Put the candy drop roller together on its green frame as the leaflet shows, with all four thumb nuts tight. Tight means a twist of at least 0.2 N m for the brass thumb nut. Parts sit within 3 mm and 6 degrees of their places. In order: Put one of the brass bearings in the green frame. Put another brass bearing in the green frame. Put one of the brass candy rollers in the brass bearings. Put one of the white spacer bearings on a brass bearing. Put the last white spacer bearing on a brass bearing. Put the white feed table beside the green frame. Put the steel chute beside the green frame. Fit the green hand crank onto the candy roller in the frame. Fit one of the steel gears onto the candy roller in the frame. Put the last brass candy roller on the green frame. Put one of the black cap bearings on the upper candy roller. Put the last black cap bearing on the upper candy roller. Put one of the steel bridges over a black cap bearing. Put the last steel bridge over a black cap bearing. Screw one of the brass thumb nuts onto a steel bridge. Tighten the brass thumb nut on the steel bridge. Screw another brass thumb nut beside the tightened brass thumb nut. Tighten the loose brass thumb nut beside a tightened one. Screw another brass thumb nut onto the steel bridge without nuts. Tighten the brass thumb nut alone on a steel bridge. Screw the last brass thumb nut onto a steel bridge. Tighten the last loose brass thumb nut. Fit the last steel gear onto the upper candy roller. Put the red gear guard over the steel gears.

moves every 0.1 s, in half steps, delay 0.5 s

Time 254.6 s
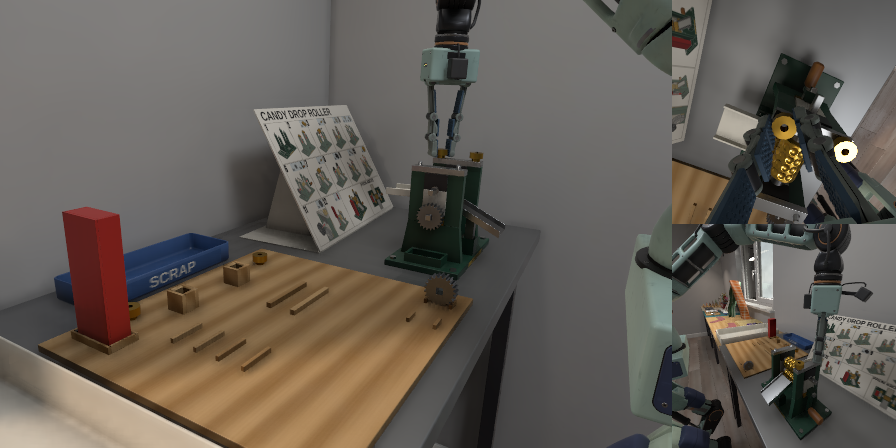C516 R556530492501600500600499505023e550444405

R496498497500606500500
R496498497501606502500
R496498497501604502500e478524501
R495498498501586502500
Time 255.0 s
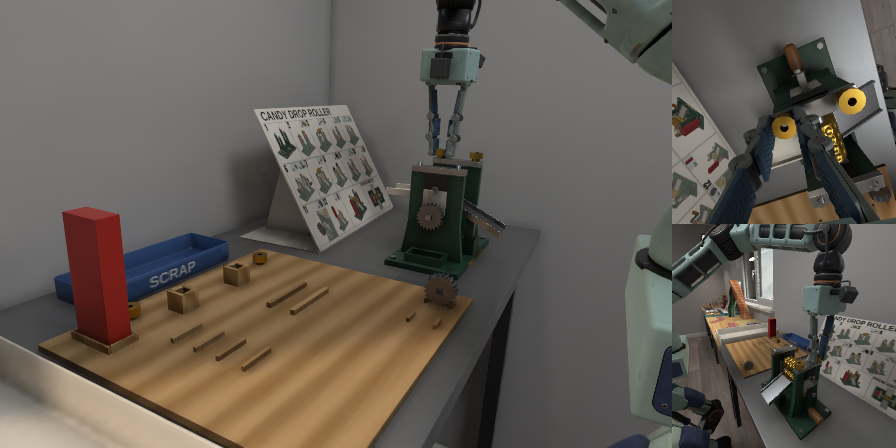C516 R556530492501600500572500431023e544449405

R496498500500562500500
R496498500500544500500
R496498500501532502500
R496498500501526502500
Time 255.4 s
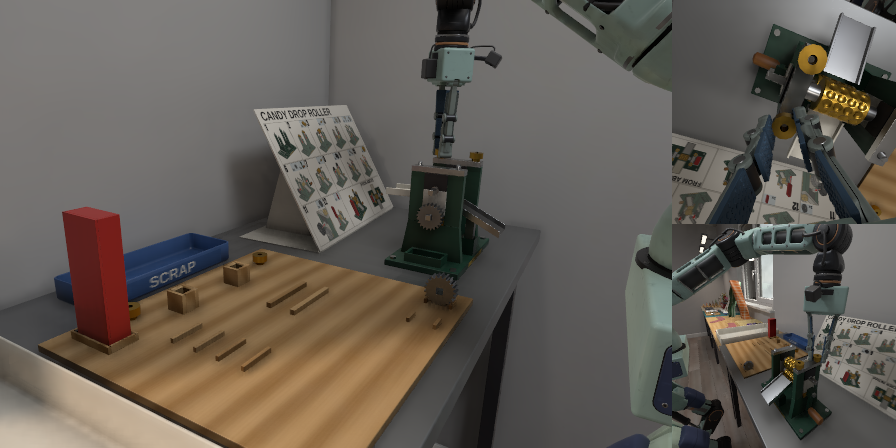C516 R557531491501600500500500400023e539454405

R496498500501526502500
R497498499500526500500
R497498499500524500500e495508503
R499498498501514502500
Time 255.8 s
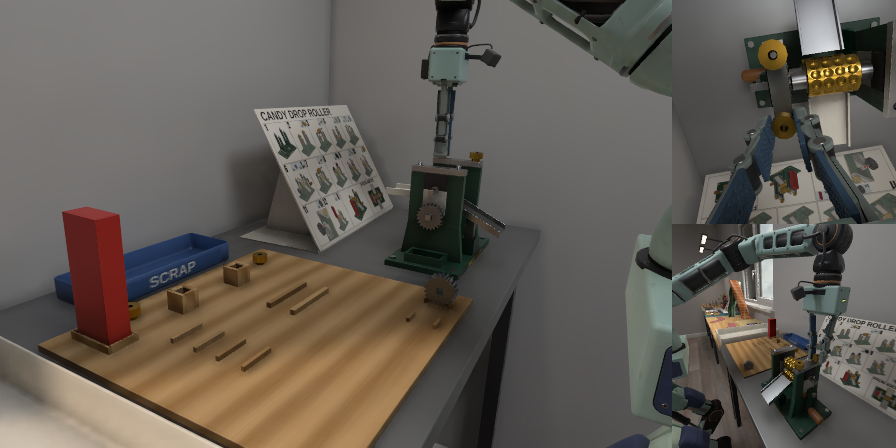C516 R557531491501600500458500409023e536457405

R499498498501506502500
hold
hold
R499498498498500501515
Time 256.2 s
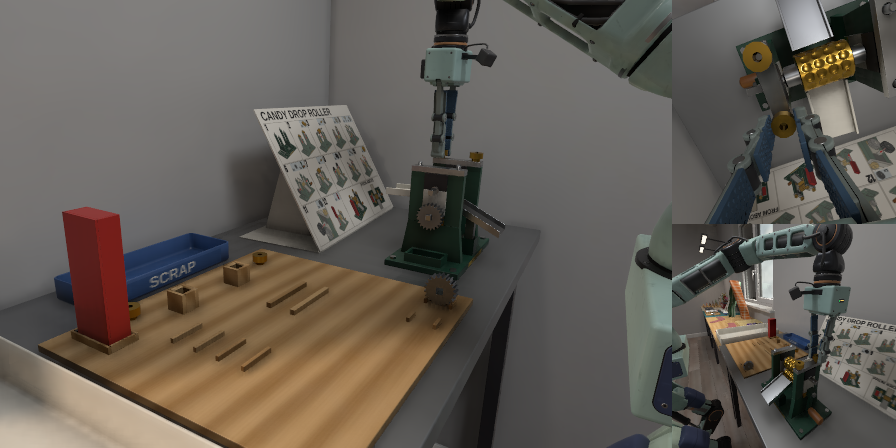C516 R556531491501600500442501419024e535458405

R499498498498500501512
hold
hold
R500498500
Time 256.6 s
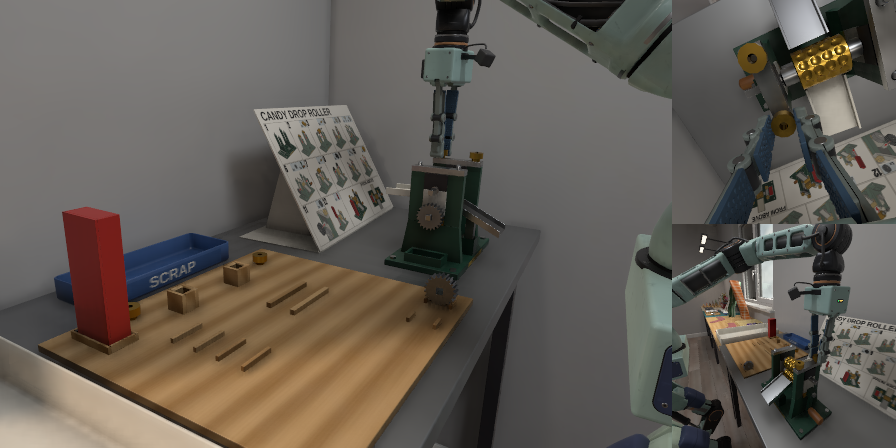C516 R556531491501600501438501421024e535459405

R500486500500496500500
R499472498500490500500
R486458492500474500500
R465456483500458500500e498480476
R440482469499442498500
